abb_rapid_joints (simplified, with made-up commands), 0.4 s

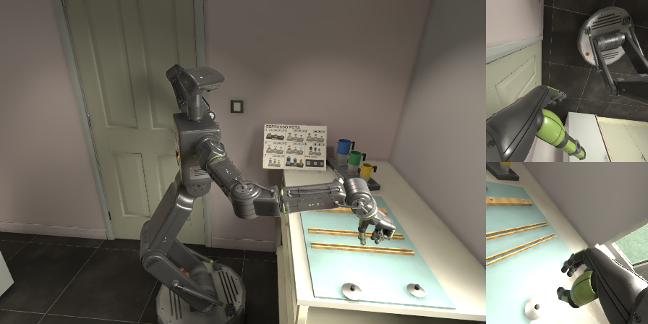R joints 55 86 -42 65 97 -67 -25, 439 -651 207, 1 1 -100, 100 1 1, 29, tips 15 25 124, 24 69 125, 6 69 125, -10 40 66, -22 39 59. L joints 16 134 -61 138 116 -70 31, 22 378 162, -88 -37 -30, -21 -25 94, 96, tips 15 12 123, 21 -106 124, 4 -106 125, -13 -107 122, -28 -104 102. Torso joints 457. Base. Camera -153 -1188 785, 28 86 -42, 95 -30 2
T_ROB_R: MoveAbsJ [55.1,85.9,-41.5,64.6,97.4,-67.0,-25.0], v10, fine, tool0;
T_ROB_R: g_MoveTo 28.7;
T_ROB_R: Set_thumb [15.0,24.8,124.1];
T_ROB_R: Set_index [24.1,68.5,125.2];
T_ROB_R: Set_middle [6.4,68.5,124.9];
T_ROB_R: Set_ring [-9.6,40.1,65.8];
T_ROB_R: Set_little [-21.5,39.0,59.4];
T_ROB_L: MoveAbsJ [15.6,133.6,-60.6,138.3,115.7,-69.6,31.0], v10, fine, tool0;
T_ROB_L: g_MoveTo 96.0;
T_ROB_L: Set_thumb [15.0,12.0,123.1];
T_ROB_L: Set_index [21.1,-105.7,124.2];
T_ROB_L: Set_middle [4.0,-106.2,125.3];
T_ROB_L: Set_ring [-12.5,-106.9,121.5];
T_ROB_L: Set_little [-28.1,-104.4,102.2];
Set_torso [457.5];
Set_base [0.0,0.0,0.0];

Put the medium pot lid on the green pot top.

T_ROB_R: MoveAbsJ [55.3,85.7,-41.5,64.5,97.1,-67.2,-25.0], v150, fine, tool0;
T_ROB_R: g_MoveTo 29.3;
T_ROB_R: Set_thumb [15.2,24.8,123.8];
T_ROB_R: Set_index [24.1,68.4,125.2];
T_ROB_R: Set_middle [6.4,68.5,125.0];
T_ROB_R: Set_little [-21.2,39.0,58.7];
T_ROB_L: MoveAbsJ [15.5,133.5,-60.5,138.2,115.7,-69.7,31.1], v20, fine, tool0;
Set_base [-12.1,-1.9,-2.7];
